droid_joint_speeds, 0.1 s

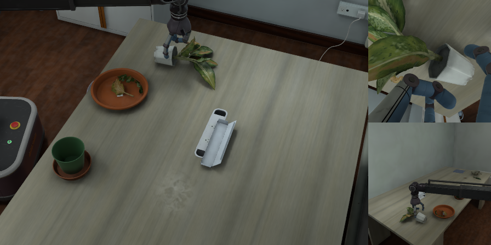R joints -3 245 245 0 -90 -164, 977 55 89, 0 0 -100, -98 21 0, 91, tips 0 27 98, 58 33 146, -58 34 147. Torso joints 517. Camera 1061 -1453 1389, -3 65 -76, 100 4 0

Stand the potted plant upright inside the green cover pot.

[0.00, 0.000, 0.000, 0.00, 0.00, 0.00, 0.35, 0.000, 0.000, 0.000, 0.000, 0.000, 0.000, 0.000, 0.000, 0.000, -0.098]
